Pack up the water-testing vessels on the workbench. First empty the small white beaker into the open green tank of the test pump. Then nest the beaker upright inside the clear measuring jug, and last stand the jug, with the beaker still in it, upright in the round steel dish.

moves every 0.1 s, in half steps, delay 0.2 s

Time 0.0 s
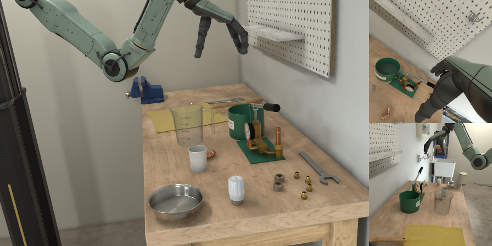C519 R524547552500600500599500511115t519487648i527625649m505626650r484626645e442553569

hold
Rm500498500
Ri497500500m500477498r500488501
Ri495500500m501448482r500451492
Ri493500499m502436455r502430465
Rm502454450r503440438
Rm502480464r504472445
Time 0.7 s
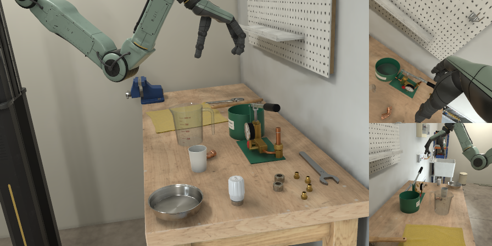C519 R524547552500600500599500511092t519487648i522623649m506573630r483576636e442553569

Rm501495486
Rm500498492r500500491
Ri500501500m500500494
R498508498t500503501i500497500
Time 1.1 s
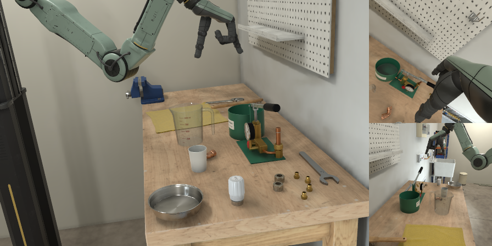C519 R524547552500600500599500511081t520487647i520621650m508553594r487548581e442553569

R494518496500502496500t500507501i500494500
R487548489500506492500t500510501i500491500
R477584479499510488500t500511500i500490500
R466608474499514486500t500510500i500490500
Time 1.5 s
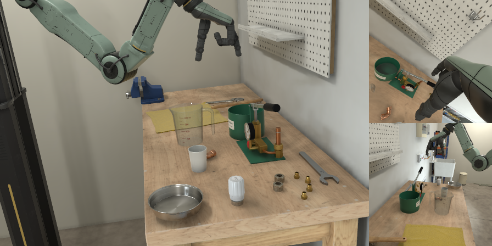C519 R523550552502600500600498509073t520492649i520616650m508553589r487548580e441555569

R460616472499514486500t500510500i500489500
R458620472499514486500t500511500i500489500
R458622472499514486500t500511500i500489500
R458622472499514486500t500511500i500489500
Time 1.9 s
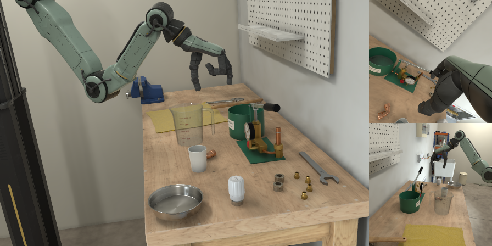C519 R515577545513599499599487498051t520507649i520600650m508553589r487548580e417575576

R456620473499514486500t500510500i500489500
R461612476499514486500t500510500i500489500
R467598480499514488500t500510500i500489500
R479572487500510492500t500510500i500495500
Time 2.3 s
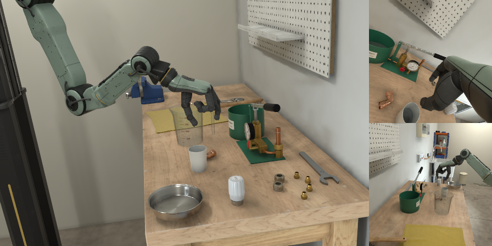C519 R507603539523597497596477488031t520520649i520587650m508553589r487548580e397585585

R492542494t500510500i500495500
R500520498498502498500t500499500
Rt501508498i502487497m500500498r500500498
Rt500501500i500498500m500499500r500500499
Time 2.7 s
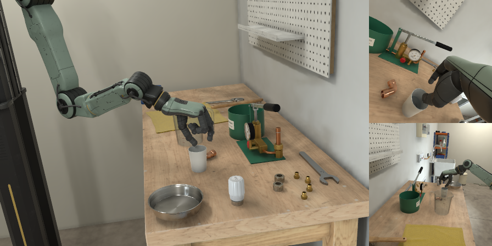C519 R504613537527596495595473483017t520530649i520580650m508553589r487548580e391587588

Rt500504500m500500501
Rt499499500i499503501r500500501
R502504500t500511497i501490497m500500498r500501498
R502510500t500502500i500501500m500499500r500500501
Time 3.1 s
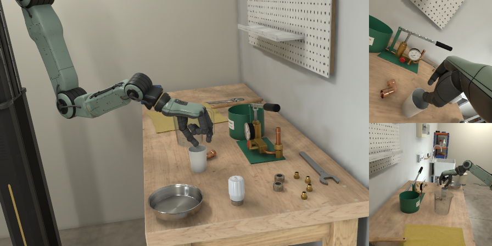C519 R504613537527596495595472483013t520533648i521577650m508553590r487548579e391587588

R504522502t500502501i500500501m500500501r500500501
R504534502t500499502i500501502m500500501
R504538502t500503501i500497501
R502534502t500505500i501494500
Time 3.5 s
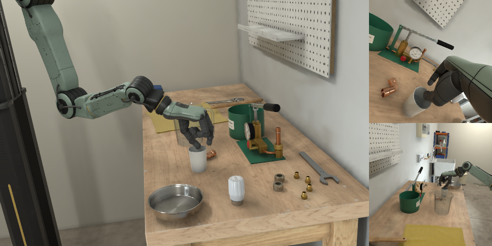C519 R505618537527596495595473483008t520536649i521574650m508552590r487548580e390587589

R500524500t500506500i501494500
R498514500t500506500i501493500
Rt500505500i501494500
R500502500t500505500i501494500
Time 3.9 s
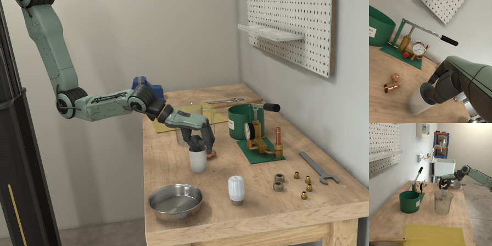C519 R505623537527596495595472483000t520542649i522568651m508552589r487548580e390587589

Rt500503500i500497499
Rt500507498i501491497m500500499r500500499
Rt501514495i502486495m500500496r500500496
Rt502520492i503483493
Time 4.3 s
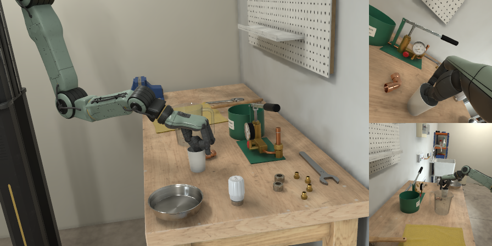C519 R505624537527596495595472483000t520543650i522564651m508552589r487548580e390587589

Rt502521492m500500496r500500496
Rt501520493i502487495m500500496r500500497
Rm500500496r500500497
R500500500t502520493m500500496r500500497
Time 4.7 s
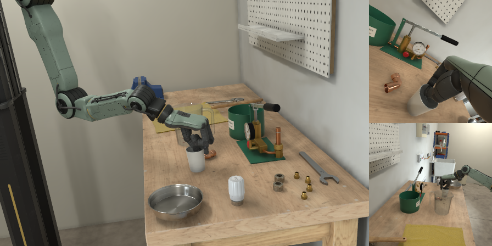C519 R505624538527596495595473483000t520544649i523560650m508552584r487548575e390587589

R500496502t502519493m500500496r500501497
R500490504500498500500
R503480510498494500500i502486494m500500497r500501497
R507468520498492498500
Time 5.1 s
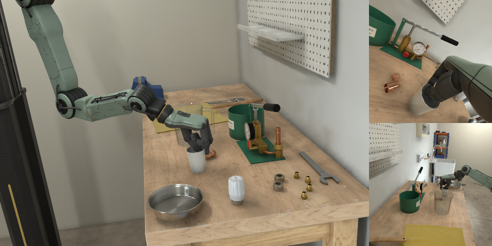C519 R505623538526596495595473484000t519545648i523561650m508552579r487549571e390587589

R512460531496490498500m500501498r500501497
R519450549494486500500
R528440568494484500500
R533438578494484500500t504518494m500501499r499501499
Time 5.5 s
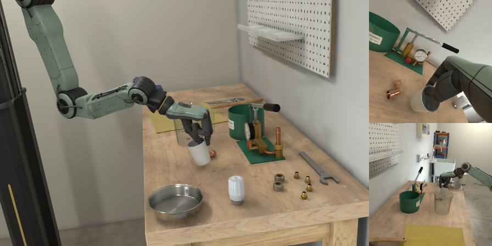C519 R507616543527596494596472490000t519546648i523561650m508553577r487550568e391587590

R535442582494482500500
R537446584494482500500
R539448584494482500500
R543450584492482500500t503516494i503484493
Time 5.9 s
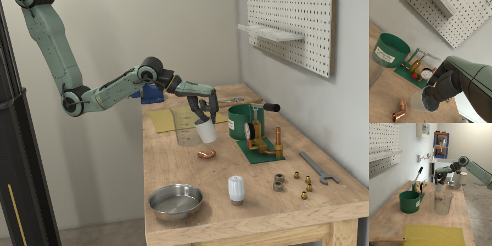C519 R515602563528596493596472506000t519546648i522562650m508554576r486551567e397586591

R545452583492482498500
R549456583492480498500
R551458583492480500500
R555462583492480500500
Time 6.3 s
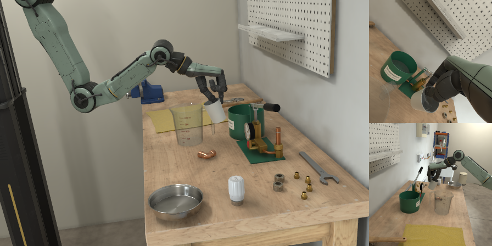C519 R524592579529595490594473519000t518545648i523561649m508554576r486551567e404584593

R559466581492478500500
R567470576490478501500
R574476570488478499500
R582488557488476499500
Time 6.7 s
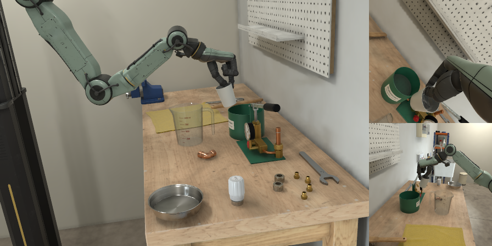C519 R539584599530595488590476538000t518545648i523561649m508554576r486551567e421577597

R587500541488474501500
R579510519488478501500
R564518498490482499500
R541518490492488498500
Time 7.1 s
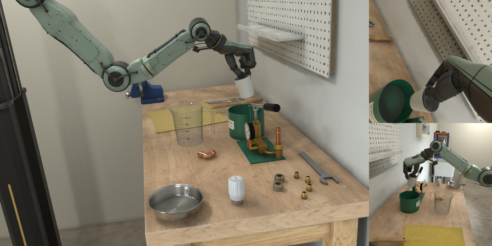C519 R557583608531594484582482555000t518545648i523561649m508554576r486551567e437566600

R519510489496494498500
R506502492
hold
hold
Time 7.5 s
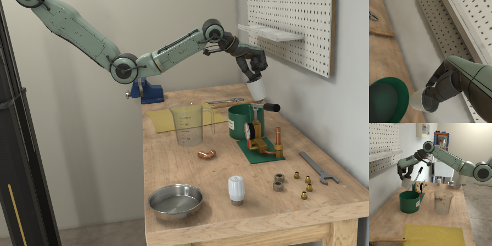C519 R563586606533593482578484561000t518545648i523561649m508554576r486551567e441562598

R500502500
hold
hold
hold
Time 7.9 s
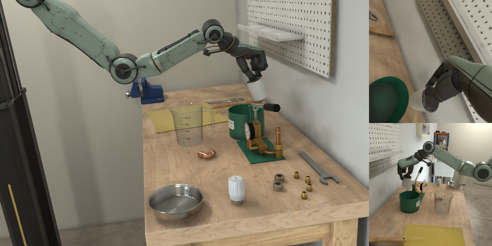C519 R563586606533593482578484560000t518545648i523561649m508554576r486551567e441562598

R498502500498500498500
R498506502494500496500
R496516506485500491500
R495522510477500485500
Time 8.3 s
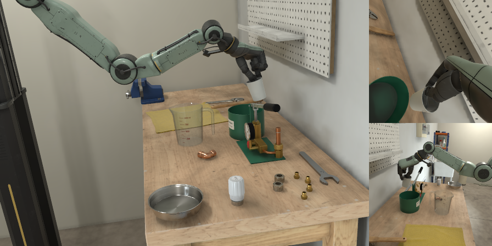C519 R563587606534592480578484561000t518545648i523561649m508554576r486551567e440563599

R491528515471502482500
R491528517469504480500
R491528515467504480500
R493526510469506482500
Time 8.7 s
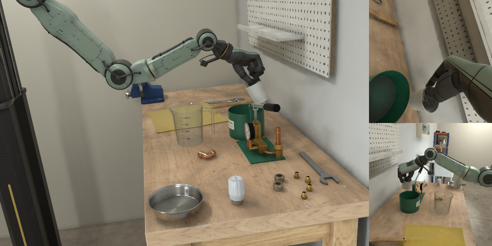C519 R562592608545581463577486563000t518545648i523561649m508554576r486551567e432570604

R494520508471506482500
R496516506473504484500
R496514506473504484500
R496514504473504484500
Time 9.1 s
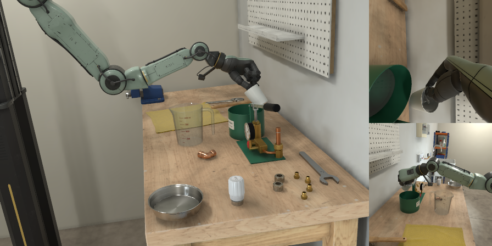C519 R561596610553564444578490562000t518545648i523561649m508554576r486551567e425574609

R496510504475504483500
R496510504475504481500
R496510504475504481500
R496506504477504481500
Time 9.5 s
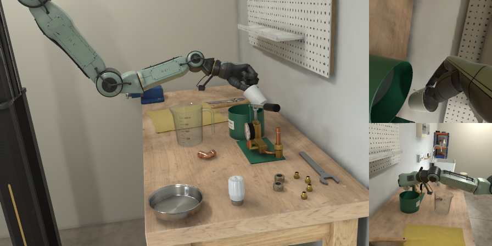C519 R561597610557548433578492561000t519545648i523561649m508554576r486551567e422576611

R496504504477502481500
R494504504477500483500
R496502504479500483500
R496502502481500483500
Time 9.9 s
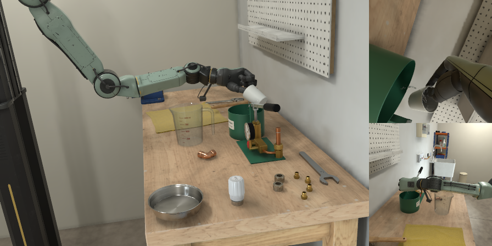C519 R560598610561527426579492561000t519545648i523561649m508554576r486551567e419577613

R496500504481500485500
R496500504479500485500
R498498502479500483500
R498498504479500483500
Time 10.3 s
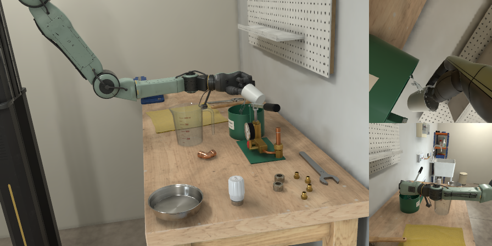C519 R559598611563506423577492563000t518545648i523561649m508554576r486551567e417578614

R498496504479500483500
R496496504479500483500
R496494504477500479500
R496492504473500478500
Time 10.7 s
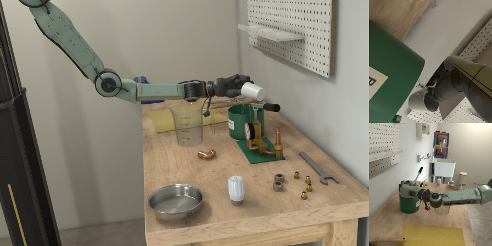C519 R559596612563486423576492564000t518546648i523561649m508554576r486551567e420577615

R498490504473502478500
R498490504473502480500
R498490504477500483500
R498494502485500489500
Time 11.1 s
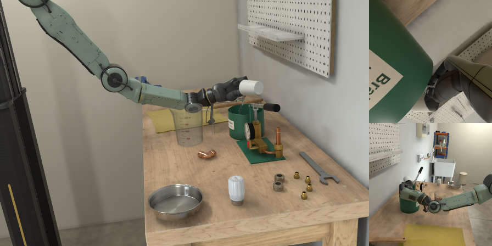C519 R558593613558461428575492565000t518546648i523561649m508554576r486551567e428571617

R498496500494500494500
hold
hold
hold
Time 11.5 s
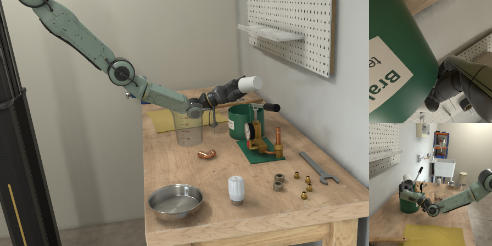C519 R557592614556453432575493566000t518546648i523561649m508554576r486551567e433568617

hold
hold
hold
hold
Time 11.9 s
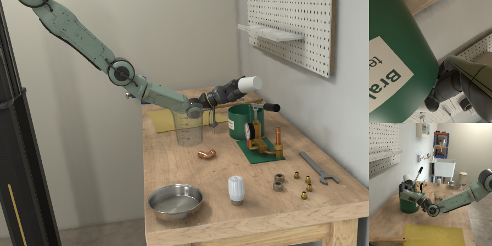C519 R558592614556453431575493566000t518546648i523561649m508554576r486551567e433568617

hold
hold
hold
hold
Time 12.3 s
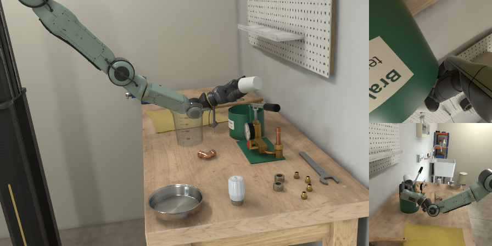C519 R557592614556454431575493566000t518546648i523561649m508554576r486551567e433568617

hold
R498494500504502498500
R494486498512504497500
R484476497524508495500
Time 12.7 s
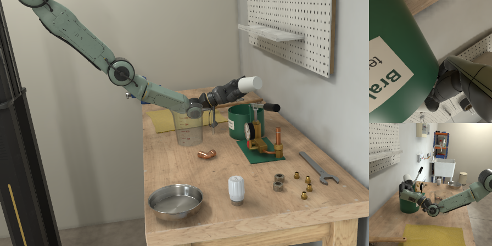C519 R557592614555454430575491565000t518546648i523561649m508554576r486551567e433568618

R472472496534512494500
R462468494542514494500
R453468493546516491500
R447468489546516491500
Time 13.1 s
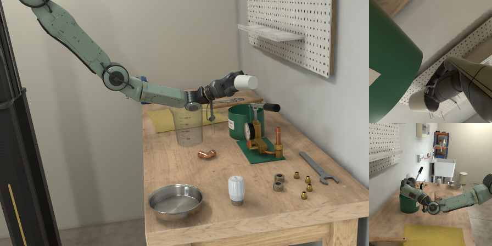C519 R552587612548471417579474555000t518546648i523561649m508554576r486551567e423574619

R445470485548516491500
R443470483552518491500
R441470483552520491500
R439474484552520491500
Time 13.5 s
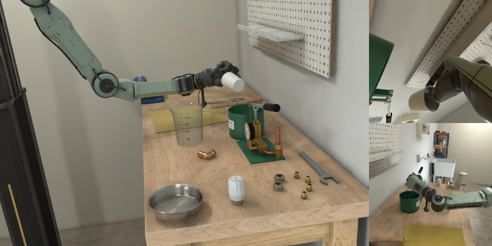C519 R539582608536502407582452531000t518546648i523561649m508554576r486551567e413579619

R439478482552520491500
R441480481552520491500
R443482477552520491500
R443484477554520493500
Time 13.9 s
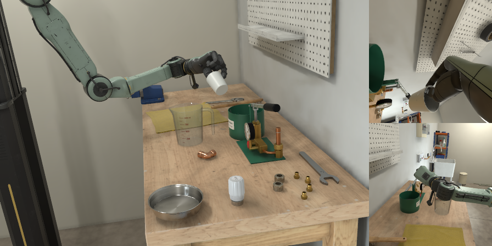C519 R525578605525537410581441499000t518546648i523561649m508554576r486551567e407582618

R443490477554520493500
R443494477552520493500
R445496477552520495500
R444500475552520495500
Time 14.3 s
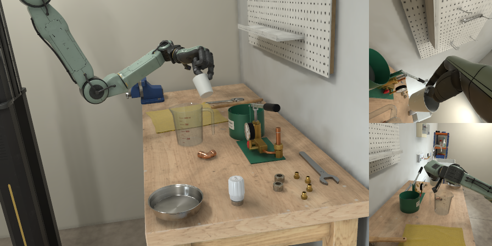C519 R512577601518569429575444465000t518546648i523561649m508554576r486551567e403584616

R446504475552520495500
R453508477552520495500
R461512480548520497500
R469514484536516498500
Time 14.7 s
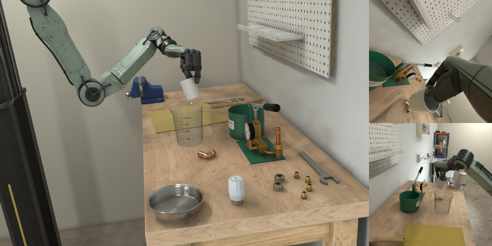C519 R501579598514590460566461436000t518546648i523561649m508554576r486551567e401585613

R483510491522510499500
R494506496510504499500
hold
hold
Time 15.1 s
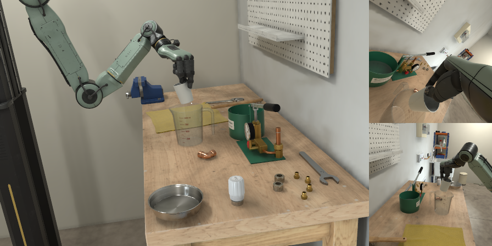C519 R496582597513596477561474425000t518546648i523561649m508554576r486551567e400585610

hold
R500510500500500502500
R500526502502500504500
R498550504506502508500
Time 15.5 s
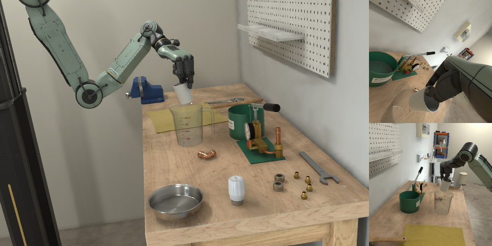C519 R496583597513596477561474425000t518546648i523561649m508554576r486551567e400585610

R498570508509502513500
R498580508509502513500
R498584506507500512500
R498582504504500506500
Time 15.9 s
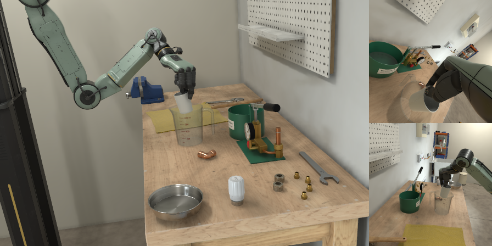C519 R496597598504598482561483423000t518546648i523561649m508554576r486551567e398586609

R500578502
R498568500
R500556500
R500544500
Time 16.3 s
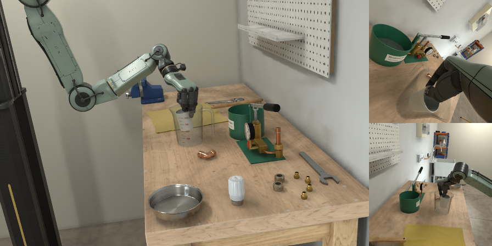C519 R495614599501599484562486423000t518546648i523561649m508554576r486551567e393587608

R500532500
R500520500
R500510500t503513496i502488496
Rt501504499i501496499
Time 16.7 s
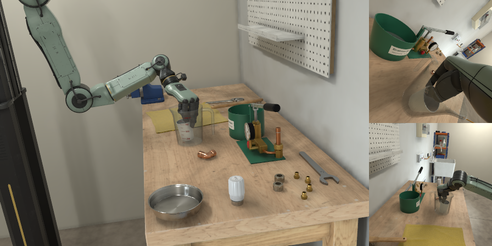C519 R496622599502599484562486423000t518546648i523561649m508554576r486551567e391588607

R500500500t500499500i500500499
Ri500501500
Rt500499500
Ri500501500
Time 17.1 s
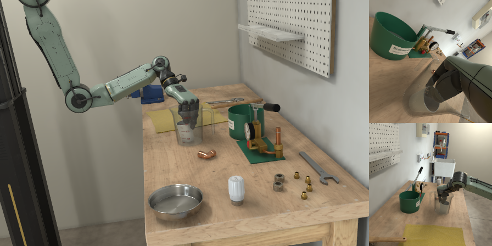C519 R496622599502599484562486423000t517544648i523563650m508554576r486551567e391588607

Rt500497500i499502499
Rt501495500i499508499m500499504r500499504
Rt502495500i499508500m500500505r500499506
Rt502498500m500499509r500499507
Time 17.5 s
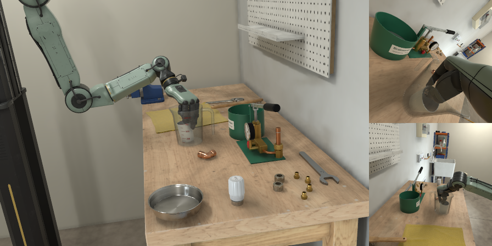C519 R495622599502599484562486423000t517541648i522565649m508554577r486551568e391588607

Rt501501500i499503501m500500505r501499507
Rm500501504r501499506
Rm500500503r500500502
Rm500500503r500500503
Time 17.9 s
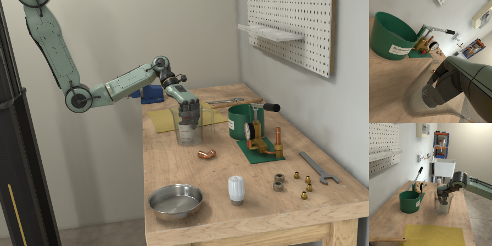C519 R496622599502599484562486423004t519540648i521572650m508554584r487549577e391588607

Rr500499503
Rm500500502r500499503
R500494500t501499501r500500503
R500484500
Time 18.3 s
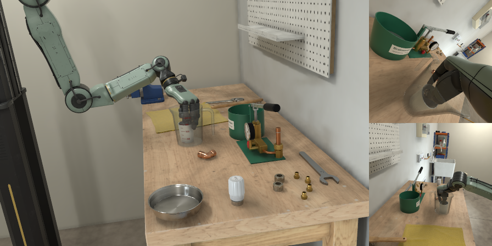C519 R496622599502599484562486423003t519541648i521572650m508554587r487548579e391588607

R500462500m500499501
R500440500m500499501
R500424500r500500499
R500420502498502500500
